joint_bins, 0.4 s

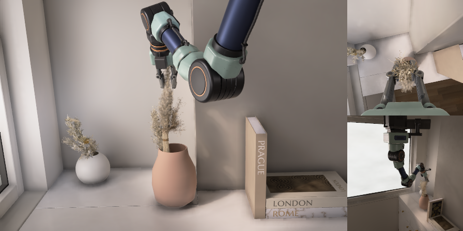R joints -31 24 99 -19 -98 34, 504 213 399, 49 -7 -87, -17 -99 -1, 24. Torso joints 588. Base. Camera -723 149 630, 96 4 -27, 3 -100 -4

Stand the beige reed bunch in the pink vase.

127 119 112 128 152 137 54 128 128 128 128
